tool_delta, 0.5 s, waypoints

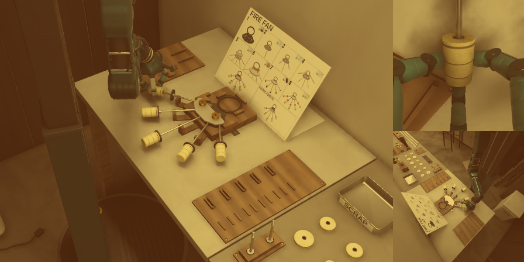R -142 1282 1475, 5 100 -1, -79 3 -62, 32, tips 0 -26 151, 22 13 152, -19 11 151. Base. Camera 1324, 1 71 70, 100 -1 0

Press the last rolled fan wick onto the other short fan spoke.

R512493501500500500485t500511495i485488492m510494495 B500500500
